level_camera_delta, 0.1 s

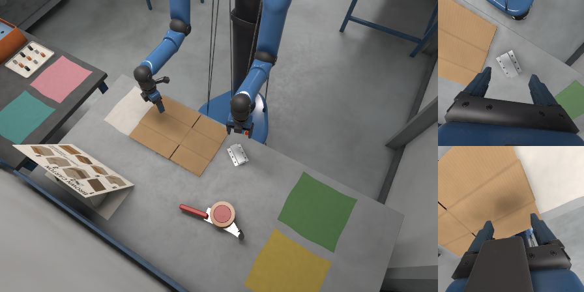R -365 1127 772, 0 100 0, -64 0 76, 82. L 39 1070 572, 0 100 0, 97 0 -23, 81. Base. Camera 1239, -4 90 43, 100 5 0

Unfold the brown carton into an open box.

R488504502500516500496 L489510497500483500497
